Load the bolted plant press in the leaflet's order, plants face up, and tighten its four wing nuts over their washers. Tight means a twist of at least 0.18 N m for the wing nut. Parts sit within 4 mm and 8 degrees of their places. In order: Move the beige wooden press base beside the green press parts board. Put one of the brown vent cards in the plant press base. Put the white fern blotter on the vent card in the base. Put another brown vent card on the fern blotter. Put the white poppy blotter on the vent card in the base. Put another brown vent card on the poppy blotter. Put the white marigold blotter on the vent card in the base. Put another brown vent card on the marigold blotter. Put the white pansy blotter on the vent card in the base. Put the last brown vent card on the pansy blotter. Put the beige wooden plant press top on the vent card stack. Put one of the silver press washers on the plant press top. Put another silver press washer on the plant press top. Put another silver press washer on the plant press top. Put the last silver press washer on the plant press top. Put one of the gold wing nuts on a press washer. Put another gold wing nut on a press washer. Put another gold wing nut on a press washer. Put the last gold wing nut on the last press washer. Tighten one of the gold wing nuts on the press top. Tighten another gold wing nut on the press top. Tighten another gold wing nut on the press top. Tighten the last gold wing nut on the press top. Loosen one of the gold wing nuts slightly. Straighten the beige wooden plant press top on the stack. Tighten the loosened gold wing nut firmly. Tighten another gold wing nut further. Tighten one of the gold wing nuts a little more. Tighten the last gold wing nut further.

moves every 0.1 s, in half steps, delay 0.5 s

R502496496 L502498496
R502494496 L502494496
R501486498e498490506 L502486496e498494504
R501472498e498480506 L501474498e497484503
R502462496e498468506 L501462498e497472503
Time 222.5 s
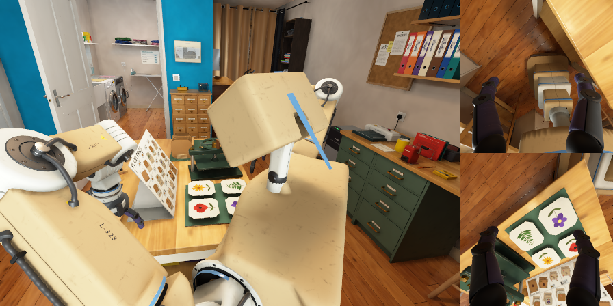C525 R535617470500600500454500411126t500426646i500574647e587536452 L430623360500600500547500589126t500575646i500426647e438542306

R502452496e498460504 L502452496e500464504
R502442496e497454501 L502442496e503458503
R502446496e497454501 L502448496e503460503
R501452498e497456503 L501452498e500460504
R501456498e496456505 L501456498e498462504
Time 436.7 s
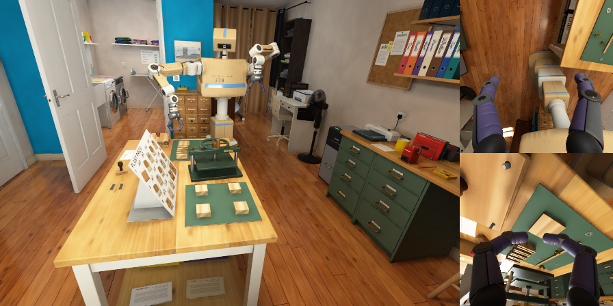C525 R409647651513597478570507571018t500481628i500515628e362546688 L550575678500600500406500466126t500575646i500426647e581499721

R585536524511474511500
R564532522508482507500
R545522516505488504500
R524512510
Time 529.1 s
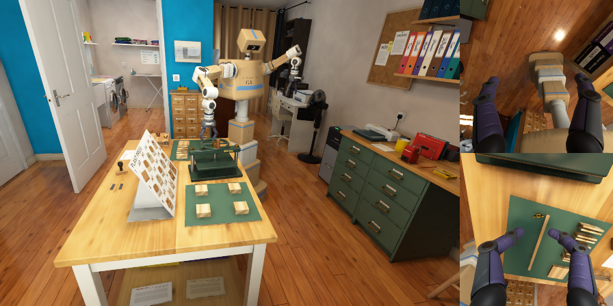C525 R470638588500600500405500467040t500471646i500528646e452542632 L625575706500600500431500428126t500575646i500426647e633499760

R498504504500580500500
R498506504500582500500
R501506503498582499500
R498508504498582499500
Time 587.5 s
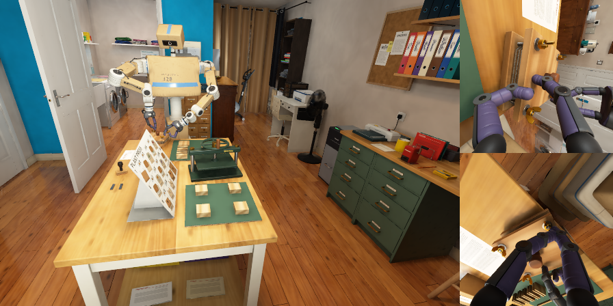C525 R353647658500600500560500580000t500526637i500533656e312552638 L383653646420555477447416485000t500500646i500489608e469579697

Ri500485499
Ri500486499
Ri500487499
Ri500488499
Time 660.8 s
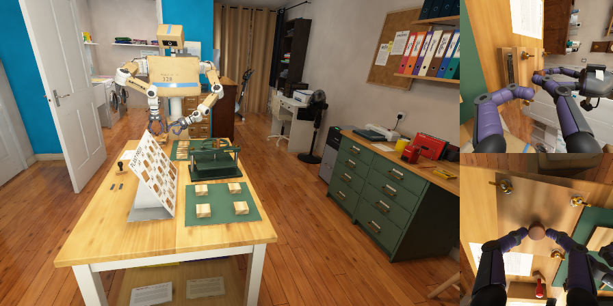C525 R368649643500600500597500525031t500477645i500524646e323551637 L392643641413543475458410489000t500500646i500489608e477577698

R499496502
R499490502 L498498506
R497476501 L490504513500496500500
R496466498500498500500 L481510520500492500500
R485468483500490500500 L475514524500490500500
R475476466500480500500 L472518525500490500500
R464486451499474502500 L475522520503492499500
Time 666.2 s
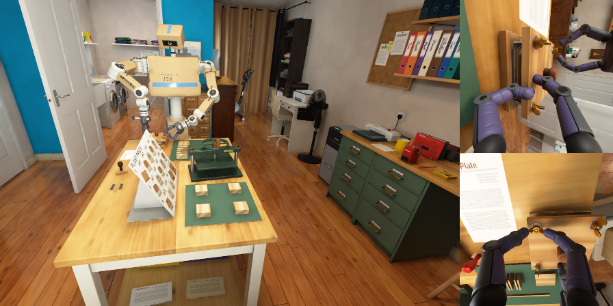C525 R355648628500600500478500598024t500479645i500519645e314543636 L383654646415542468461409486000t500501647i500489608e469586703

R499498502500392500500
R498498504500394500500e497506501
R498498504500392500500
R498498504500392500500e500504500
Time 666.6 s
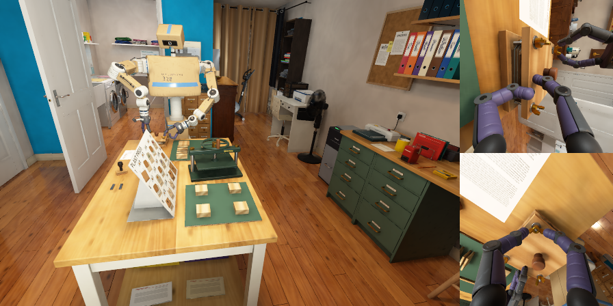C525 R355648627500600500422500563023t500479645i500519645e315543636 L383654646415542468461409486000t500501646i500489608e469586703

R498498504500398500500
R499498502500434500500
Lt500479487
hold
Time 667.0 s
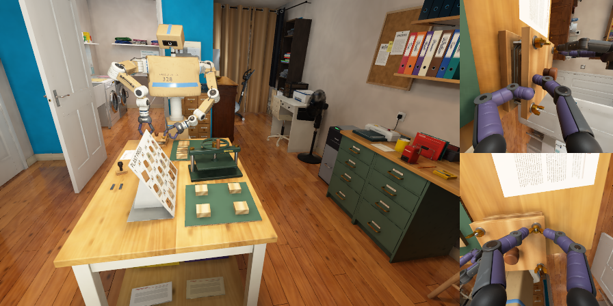C525 R355648627500600500400500493023t500479645i500519645e314543636 L383654646415542468461409486000t500501646i500489608e469586703

hold
hold
R499496502
hold
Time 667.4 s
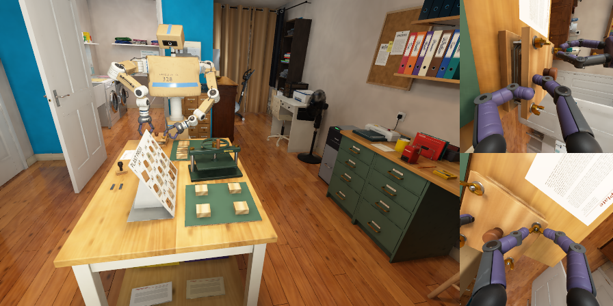C525 R355648628500600500425500434024t500479645i500519645e315542636 L383654646415542468461409486000t500500646i500489608e469586703

R499494502 Lt500478487
R499490502
R499488502
R499488502
R499488502
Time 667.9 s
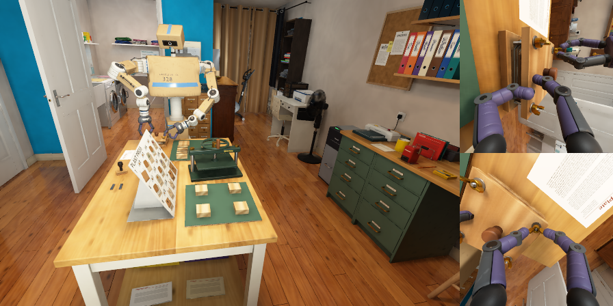C525 R355648628500600500426500432023t500479645i500519645e315542636 L383654646415542468461409486000t500500646i500489608e469586703

R500488500
R502490501
hold
hold
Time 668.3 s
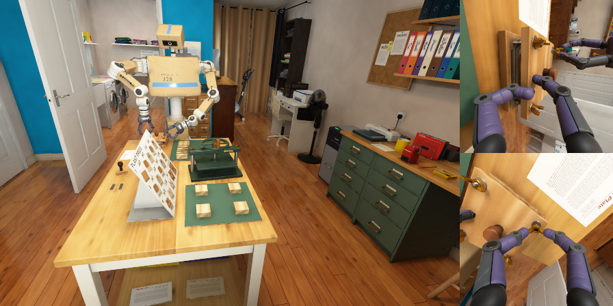C525 R355646628500600500426500433023t500479645i500519645e314541636 L383653646415542468461409486000t500500646i500489608e469586703

hold
R499504502500504500500
R499510502500510500500
R499512502500510500500
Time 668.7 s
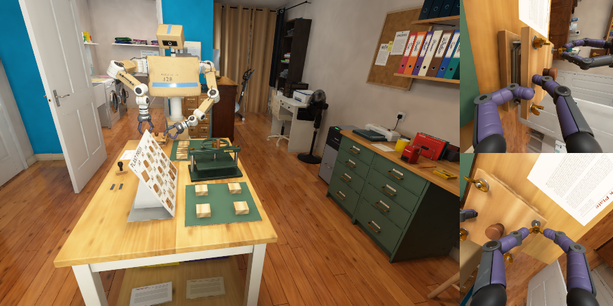C525 R355645628500600500426500433023t500479645i500519645e314540636 L383653646415542468461409486000t500500646i500489608e469586703

R500510500500508500500 Lt500479487
R500510500500506500500
R499512502500506500500
R499512502500506500500
R499502502498508499500
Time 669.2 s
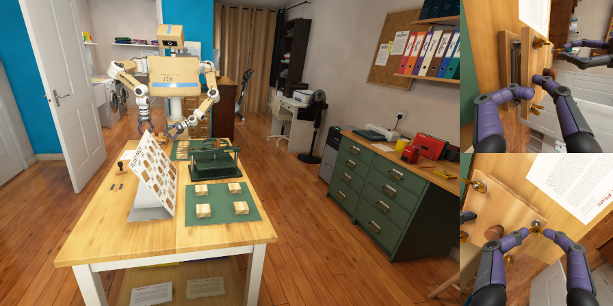C525 R355646628500600500423500436024t500479645i500520645e314541636 L383653646415542468461409486000t500500646i500489608e469586703

R498500504500526500500
R498500504500548500500
R498500504500570500500
R498500504500582500500
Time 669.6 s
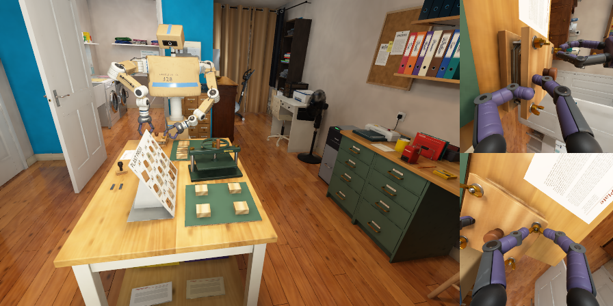C525 R355648627500600500420500439024t500479645i500520645e314543636 L383653646415541468461409486000t500500646i500489608e469586703

R498500504500598500500
R498500504500608500500
R498500504500612500500
R498500504500614500500
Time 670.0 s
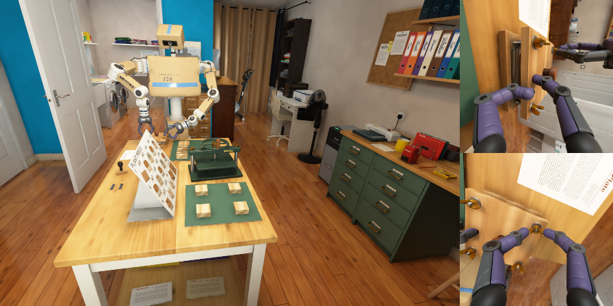C525 R355648627500600500409500459024t500479645i500520645e314544636 L383653646415542468461409486000t500500646i500489608e469586703

R499500502502614501500
R499500502502616501500
R499500502500616500500
R499500502500618500500
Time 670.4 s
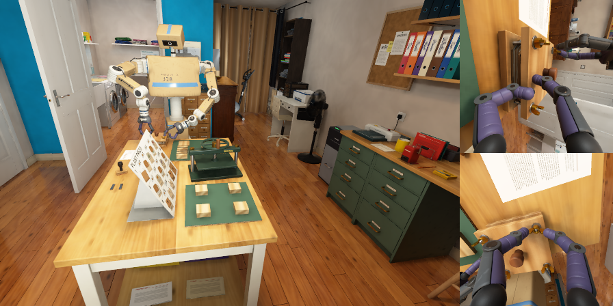C525 R355648627500600499404501527024t500479645i500520645e311547637 L383653646415542468461409486000t500500646i500489608e469586703

R499500502500614500500
R499500502500616500500e498514504
R499500502500614500500e502504501
R499500502500618500500e500498500
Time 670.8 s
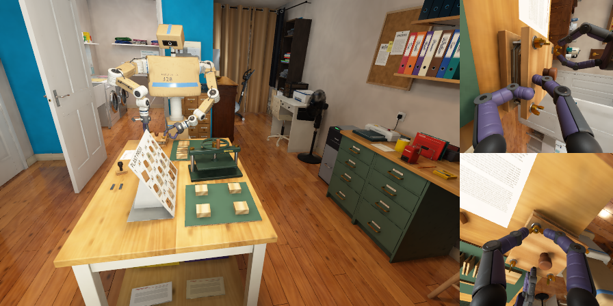C525 R355648627500600500453500588024t500479645i500520645e310552638 L383653646415542468461409486000t500500646i500489608e469586703

R499500502500616500500
R499500502500608500500e503498499
R497500501500570500500
R497500501500530500500
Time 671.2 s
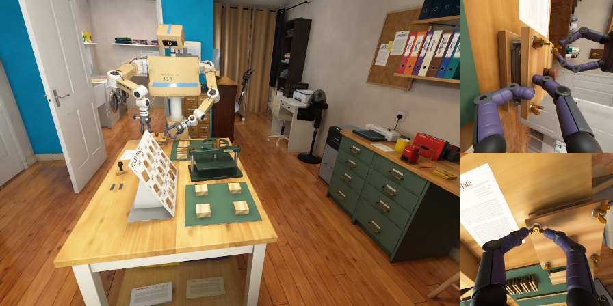C525 R355648628500600500530500595024t500479645i500520645e309555639 L383653646415542468461409486000t500500646i500489608e469586703

R497500501
hold
R499498502 Lt500480487
hold
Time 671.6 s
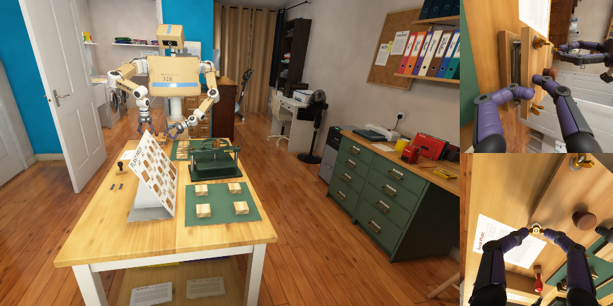C525 R355648628500600500589500546024t500479645i500520645e309555639 L383653646415542468461409486000t500500646i500489608e469586703

hold
hold
R499498502
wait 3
Ri500465482
Rt500512496i500482494
Rt500499500i500500501
Rt500498500i500502500
Rt500496500i500503499
Rt500496500i500503499
hold
Rt500499500i500503500
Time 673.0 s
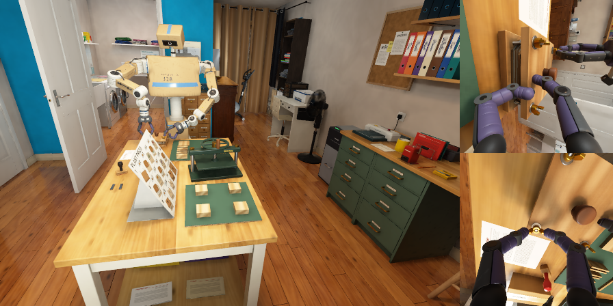C525 R355648628500600500590500544025t500479645i500520646e309555639 L383653646415542468461409486000t500500646i500489608e469586703

Rt500499500
Ri500502501
Rt500498501i500502501
R500488500
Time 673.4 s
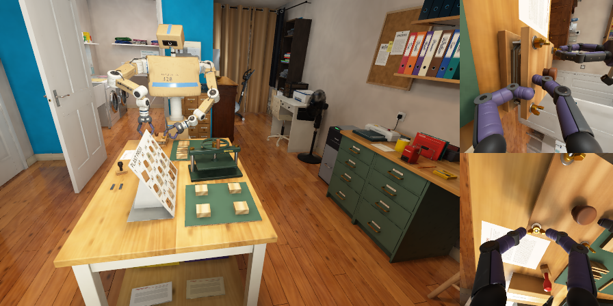C525 R355648628500600500590500544033t500474645i500524646e309555639 L383653646415541468461409486000t500500646i500489608e469586703

R500476500
R500464500e500470494
R499456502e504454491
R499460502e503458493
Re504472495
R499494502
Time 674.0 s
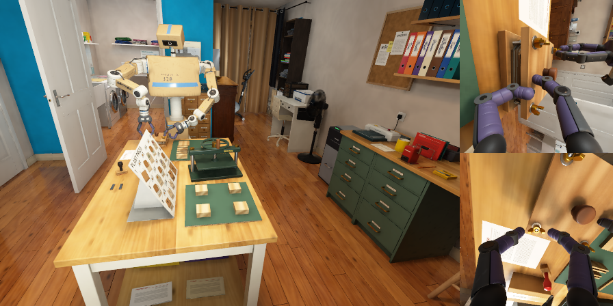C525 R355647628500600500590500544039t500472646i500527647e309555639 L383653646415541468461409486000t500500646i500489608e469586703

R501496503
hold
hold
hold
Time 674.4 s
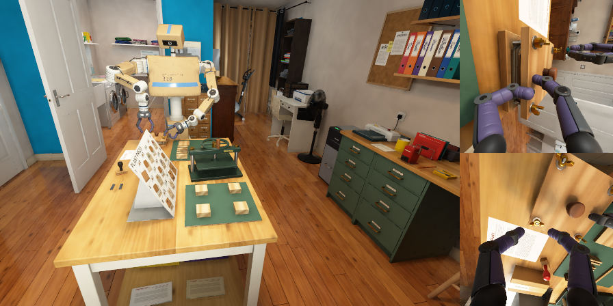C525 R355640628500600499590500544039t500471646i500527647e308546637 L383653646415541468461409486000t500500646i500489608e469586703

Rt500505501i500499501
Rt500522502i500494503
Rt500542498i500488508 Lt500481488
Rt500555487i500486507
Rt500544483i500487504
Ri500490501
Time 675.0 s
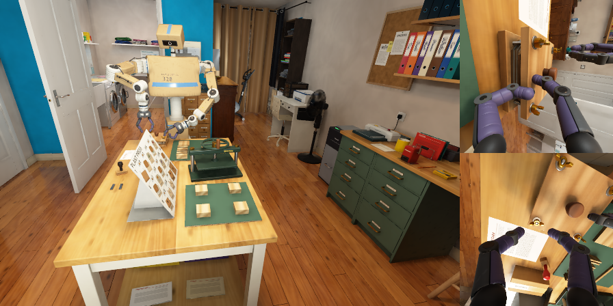C525 R355639628500600500590500544039t500472646i500527647e309546637 L383653646415541468461409486000t500500646i500489608e469586703

Rt500522484i500485499
Rt500519486i500486500
Rt500517486
R491498490i500485500
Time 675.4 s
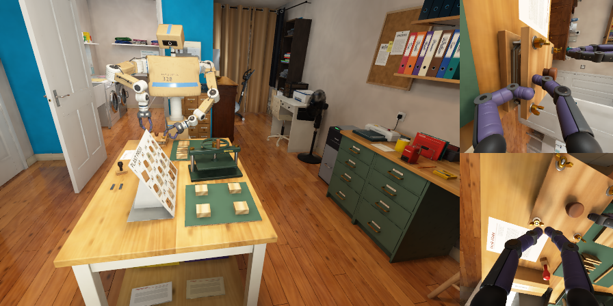C525 R355640628500600500590500544000t500516646i500525656e309546637 L383653646415542468461409486000t500500646i500489608e469586703

R475500470t500515486i500486500
R468510461i500489500 Lt500480488
R471522464t500517484
R480530479
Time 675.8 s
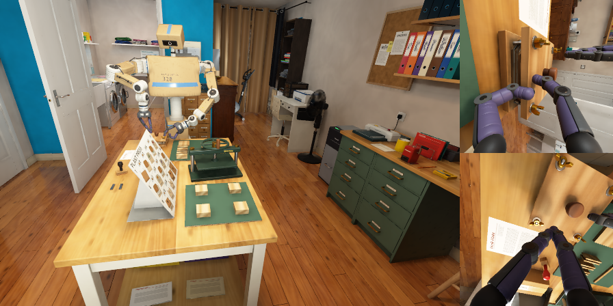C525 R355640628500600500590500544000t500523643i500533658e309546637 L383653646415542468461409486000t500500646i500489608e469586703

R490530492t500515485i500490500
R498522499
Rt500512487i500491500
Rt500512487
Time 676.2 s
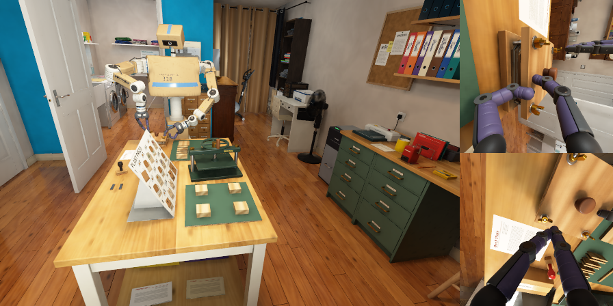C525 R351640623500600500590500544000t500522643i500533658e306546638 L383653646415542468461409486000t500500646i500489608e469586703

Rt500512486i500492500
Rt500514486
Rt500516484
Rt500512489i500493500
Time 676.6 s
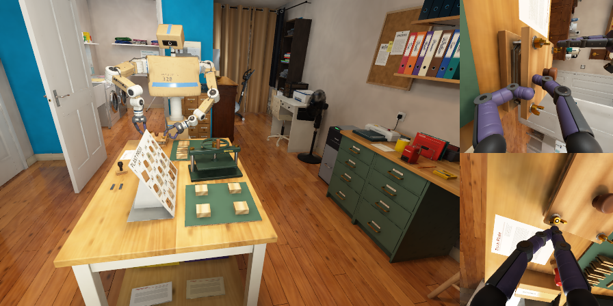C525 R348647620500600500590500544000t500522642i500533658e307549638 L383653646415542468461409486000t500500646i500489608e469586703

Rt500513487
Rt500512488
R498498504i500493500
R488498508t500511489
R473496513t500512489i500494500
R474496522t500511490
R481498535502500501500t500512489i500493500
R499500540t500512490i500490499
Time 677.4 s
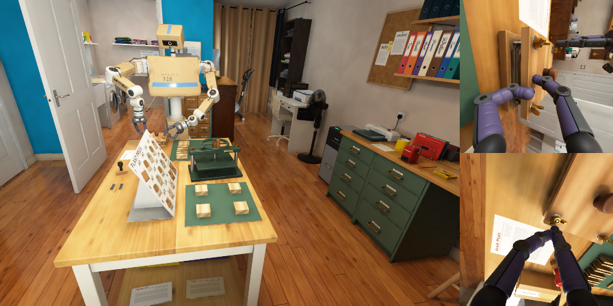C525 R348647620500600500590500544000t500521639i500534658e306549638 L383653646415542468461409486000t500500646i500489608e469586703

R515500538i500490499
R531498524t500512490i500492499
R540498508t500514489i500494498
R538498487t500514490i500493498
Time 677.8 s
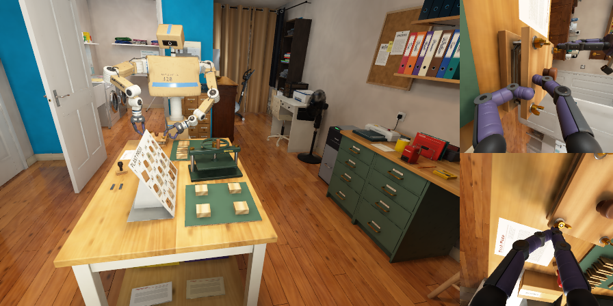C525 R345647621500600499590500543000t500521640i500534658e302549639 L383653646415542468461409486000t500500646i500489608e469586703

R527498472t500511492i500495498
R505498466t500510491i500491498
R488498465t500508492i500489499
R472498478t500506494i500484498
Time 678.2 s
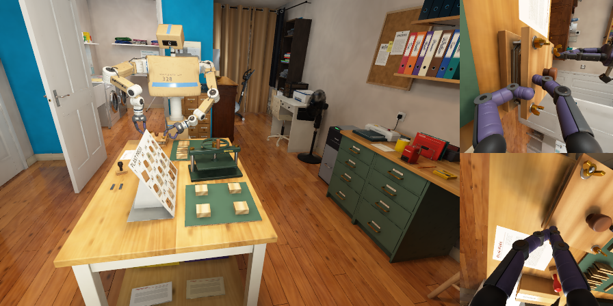C525 R347647628500600500590500543000t500519641i500531658e304550639 L383653646415542468461409486000t500500646i500489608e469586703

R464498492t500506494i500484499
R463498511i500481498
R472498527t500507494i500479498
R486498540t500506495i500481498e486496503
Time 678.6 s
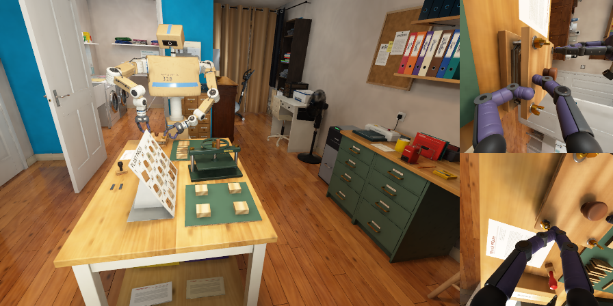C525 R351647623500600501590500544000t500526637i500534656e307550638 L383653646415542468461409486000t500500646i500489608e469586703

R504500543t500507494i500488499
R523500529t500509492i500490500
R533500514t500507493i500491500
R529498503i500491500
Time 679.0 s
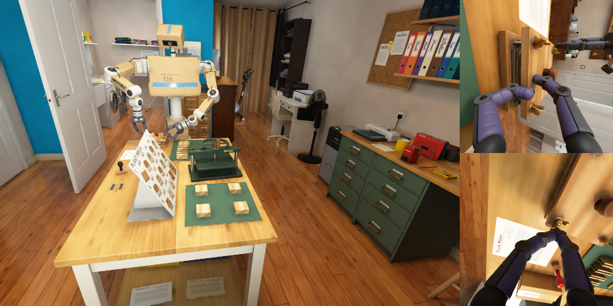C525 R346647621501600500590499543000t500525637i500533656e303550639 L383653646415541468461409486000t500500646i500489608e469586703

Rt500509491
Rt500507493i500491500
Rt500507493i500490500
Rt500509492i500491500
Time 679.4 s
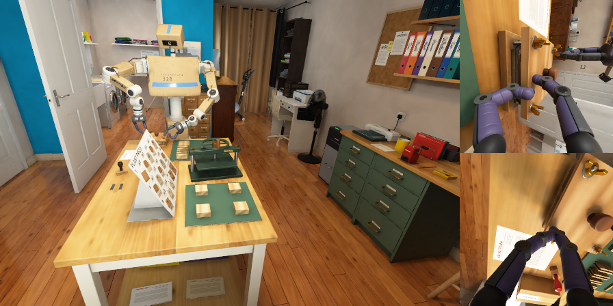C525 R346647627500600500590500543000t500524638i500531656e302549639 L383653646415542468461409486000t500500646i500489608e469586703

R506498500t500509492i500490499
R510498497t500508493i500491499
R513498495t500509492i500491499
R512498492498500499500i500491499
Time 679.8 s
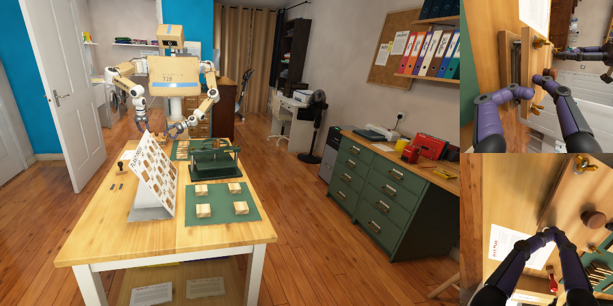C525 R349647627500600500590500544000t500524637i500532657e305550639 L383653646415542468461409486000t500500646i500489608e469586703

R510496491i500491500
R506496490t500507493i500489499
R505498489t500508493i500490499
R503498488i500488499
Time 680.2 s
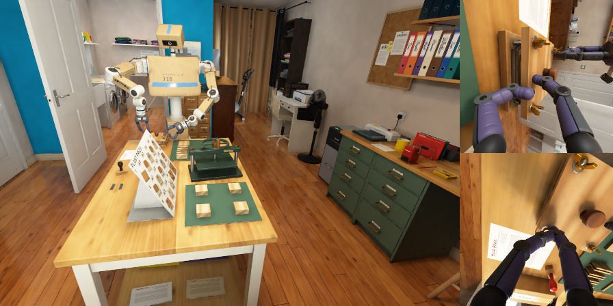C525 R350647627500600500590500544000t500524637i500532657e306550638 L383653646415542468461409486000t500500646i500489608e469586703

R500498489t500509493
R496498488t500507494i500489499
R494498489t500508494i500488499
R493498491i500489499
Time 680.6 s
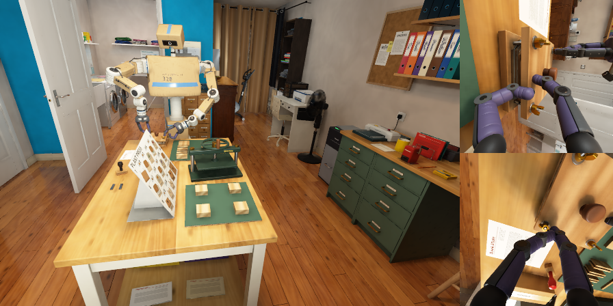C525 R351647625500600500590500544000t500524637i500532657e307550638 L383653646415542468461409486000t500500646i500489608e469586703

R490498492t500507494i500488499
R490498494t500509492i500486498
R489498495t500506495i500487499
R488498497i500484498
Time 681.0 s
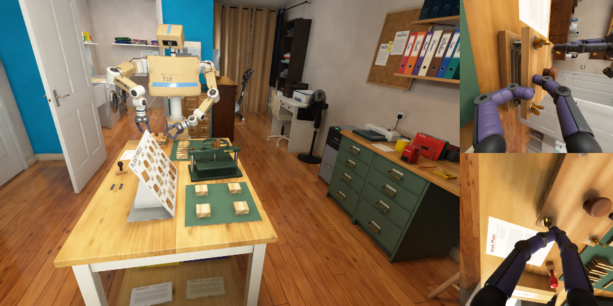C525 R351647622500600500590500544000t500526637i500534656e308550638 L383653646415542468461409486000t500500646i500489608e469586703

R503498503i500478497 L499498502500500500500
Rt500505496i500477497
Rt500506495i500483498 Lt500482489
Rt500506494i500486499 Lt500486491
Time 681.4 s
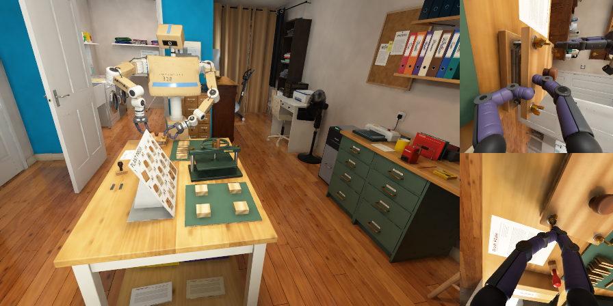C525 R350647621500600500590500544000t500527636i500535656e307550638 L383653646415542468461409486000t500500646i500489608e469586703

hold
Ri500486500 Lt500490494
Rt500506494 Lt500492495
Lt500493496
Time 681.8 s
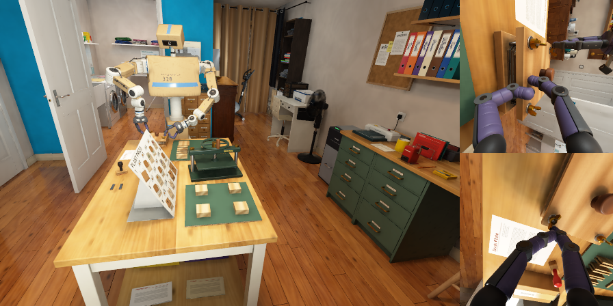C525 R350647621500600500590500544000t500526637i500532656e307550638 L382652645414540468462408486000t500493643i500489608e469586703

Rt500507493i500483498 Lt500494496
Lt500492495
Rt500508493i500486499 Lt500492495
Rt500506494i500487499 Lt500493496
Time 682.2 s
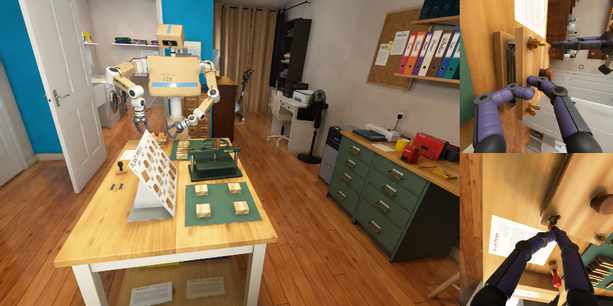C525 R350647621500600500590500544000t500525637i500533656e307550638 L382652645414540468462409486000t500492643i500489608e470586703

Rt500508492i500483498 Lt500494496
Rt500508493i500487500 Lt500495497
Rt500508493i500486499 Lt500495497
Rt500506494i500487499 Lt500496498
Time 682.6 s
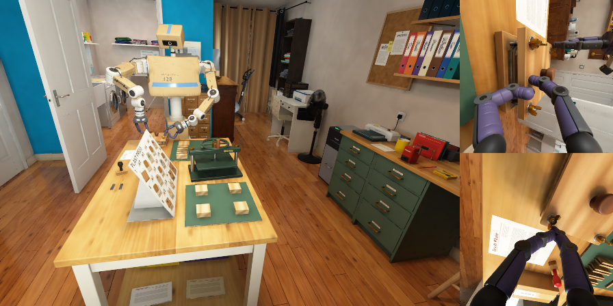C525 R350647621500600500590500544000t500525637i500532656e307550638 L382652645414541468462409486000t500494644i500489608e470586703

Rt500507494i500485498 Lt500497499
Rt500508493i500487498 L501508503500500500500t500498499
R501496503t500507494i500487499 L497512501499500502500
R500496500t500507494i500483498 L494518498498500504500t500498499
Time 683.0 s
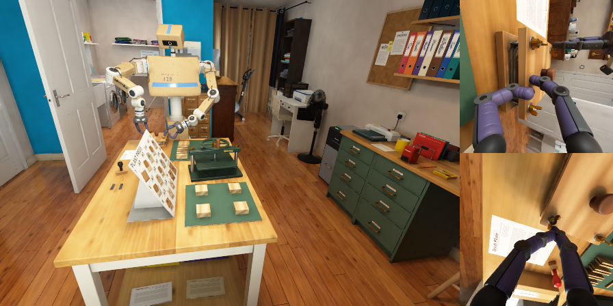C525 R350647621500600500590500544000t500525637i500532657e307550638 L382653646415541468462409486000t500496644i500489608e470586703

R500496500t500508493i500487500 L491520496498500504500t500497499
R500496500t500508492 L493518497
Ri500484498
Rt500510491i500485498
Rt500507494i500487499 Lt500491497
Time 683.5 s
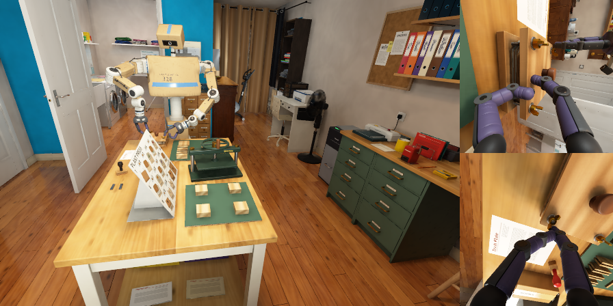C525 R350647621500600500590500544000t500525637i500532656e307550638 L382653645414539468463408487000t500499645i500489608e468587704

Rt500507494i500487499 Lt500490497
Rt500508494
R497498501t500506495i500484498 Lt500489496
Rt500507495i500486498 Lt500488496
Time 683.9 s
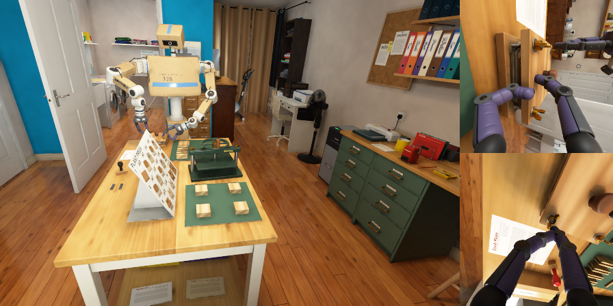C525 R350647621500600500590500544000t500525637i500532657e307549638 L382654645413537468465407488000t500504647i500489608e465588704

Rt500508493 Lt500487496
R497498501i500487499 L497512503t500486495
Rt500506494
Lt500486494
R497498501i500482498
R492498499t500506495 Lt500485494
R488498497t500507494
R486498497i500487499 Lt500485493
R486500498t500508493i500487500 Lt500485493
R485500500t500509491i500482498
